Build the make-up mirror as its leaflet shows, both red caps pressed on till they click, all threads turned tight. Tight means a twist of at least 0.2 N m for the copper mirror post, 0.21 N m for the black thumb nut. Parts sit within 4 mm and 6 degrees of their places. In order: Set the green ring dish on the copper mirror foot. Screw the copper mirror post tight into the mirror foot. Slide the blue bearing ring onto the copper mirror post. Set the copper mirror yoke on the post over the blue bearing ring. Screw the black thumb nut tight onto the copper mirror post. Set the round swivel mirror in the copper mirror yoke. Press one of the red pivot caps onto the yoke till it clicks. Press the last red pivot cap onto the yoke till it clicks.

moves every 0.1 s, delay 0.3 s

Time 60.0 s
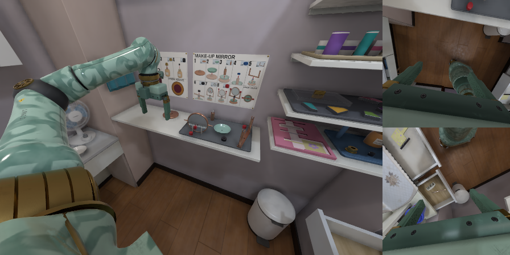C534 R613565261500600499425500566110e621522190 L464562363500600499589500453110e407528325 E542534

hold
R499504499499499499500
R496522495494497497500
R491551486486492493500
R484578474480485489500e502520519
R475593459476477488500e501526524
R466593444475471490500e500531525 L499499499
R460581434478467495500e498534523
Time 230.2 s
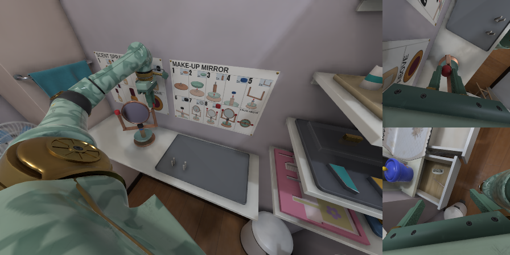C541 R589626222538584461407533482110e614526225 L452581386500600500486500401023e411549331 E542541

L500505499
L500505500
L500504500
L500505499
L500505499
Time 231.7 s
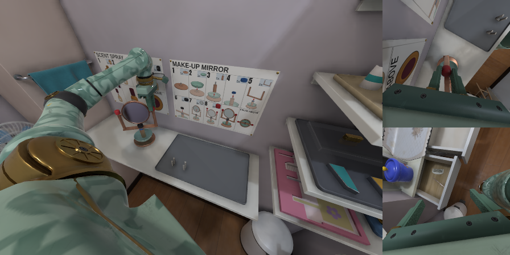C541 R589626221538584461407533482110e614526225 L452585384500600500486500401023e409548329 E542541

L500500499500500500515
hold
hold
hold
L500497500
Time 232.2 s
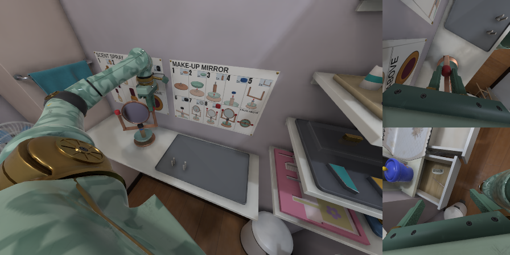C541 R589626222538584461407533482110e614526225 L452586384500600500486500401038e408548329 E542541

L500491500
L500482499
L498469498
L492462496500501500500
L481469490
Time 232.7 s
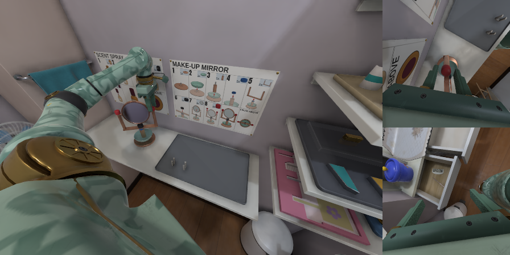C541 R589626221538584461407533482110e614526225 L452584384500600500486500401038e409548329 E542541

L469481483499500500540
L459491478500500500540e463451462
L454496476500500500540
L450500474500500500533
L451501474
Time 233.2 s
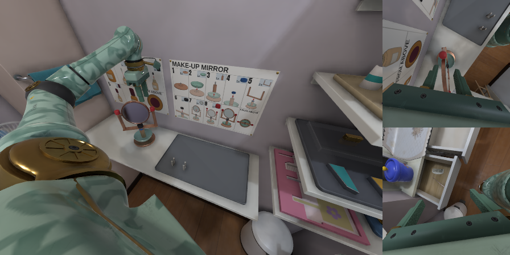C541 R589626221538584461407533482110e614526225 L442569379500600500485499401065e399531321 E542541

L451501475
L450501474
L451501474e485497462
L454502475e487503465
L460508479
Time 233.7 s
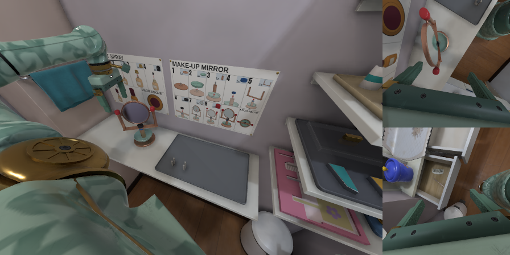C541 R589626221538584461407533482110e614526225 L415569365500600500485500401110e387518296 E542541

L470513485
L483515492
L493513497
L498509499
L500505499
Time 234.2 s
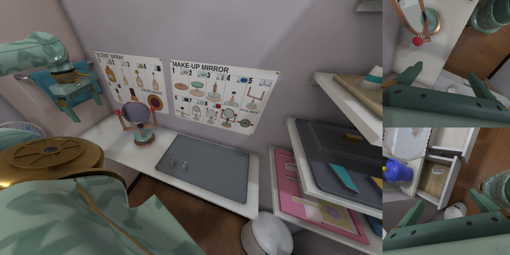C541 R590626222538584461407533482110e614526225 L395574354501600500485500401110e382521283 E542541

hold
hold
hold
L500500500
hold
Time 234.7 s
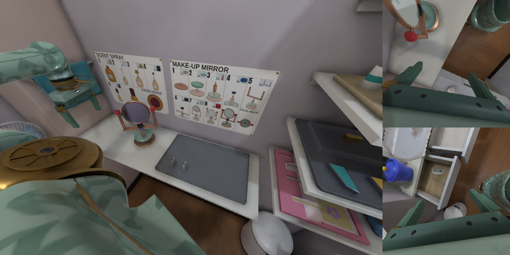C541 R589626222538584461407533482110e614526225 L394577354500600499485500401110e382522283 E542541

L500500501
hold
hold
hold
hold
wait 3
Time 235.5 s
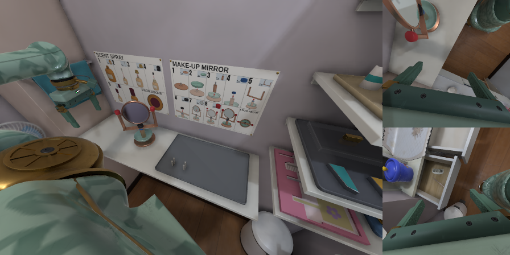C541 R589626222538584461407533482110e614526225 L394578354500600499485500401110e382522283 E542541

hold
hold
hold
hold
hold
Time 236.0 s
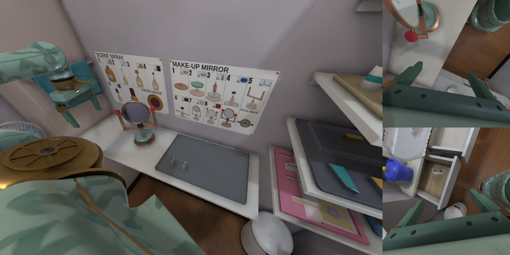C541 R589626222538584461407533482110e614526225 L394578354500600499485500401110e382522283 E542541

done
